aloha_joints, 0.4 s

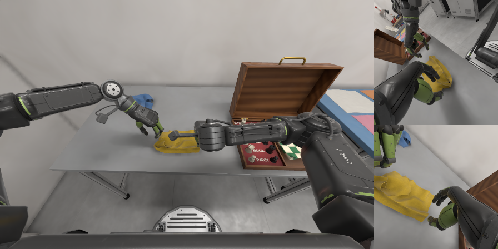R joints 75 29 -88 130 35 -100 95, 409 -50 82, 8 -1 -100, 100 -1 8, 38, tips 15 20 124, 24 74 125, 6 73 125, -10 40 66, -22 39 60. L joints 98 51 -107 100 127 -59 -65, 429 155 93, 0 1 -100, 19 98 1, 31, tips 15 -24 124, 24 -70 125, 6 -70 125, -10 -41 65, -21 -39 59. Torso joints 346. Base. Head 0 49. Camera 101 1 532, 66 0 -75, 0 -100 0
[1.709, 0.889, -1.867, 1.745, 2.208, -1.028, -1.141, 0.33, 0.015, -0.024, 0.124, 0.024, -0.070, 0.125, 0.006, -0.070, 0.125, -0.010, -0.041, 0.065, -0.021, -0.039, 0.059, 1.317, 0.505, -1.536, 2.262, 0.615, -1.752, 1.661, 0.40, 0.015, 0.020, 0.124, 0.024, 0.074, 0.125, 0.006, 0.073, 0.125, -0.010, 0.040, 0.066, -0.022, 0.039, 0.060, 0.346, 0.000, 0.000, 0.000, -0.001, 0.850]

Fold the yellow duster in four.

[1.649, 0.796, -1.808, 1.635, 2.255, -1.198, -1.383, 0.33, 0.015, -0.023, 0.124, 0.024, -0.070, 0.125, 0.006, -0.070, 0.125, -0.010, -0.041, 0.065, -0.021, -0.039, 0.059, 1.300, 0.486, -1.551, 2.251, 0.593, -1.755, 1.671, 0.40, 0.015, 0.020, 0.124, 0.024, 0.074, 0.125, 0.006, 0.073, 0.125, -0.010, 0.040, 0.066, -0.021, 0.039, 0.060, 0.345, 0.000, 0.000, 0.000, -0.001, 0.850]
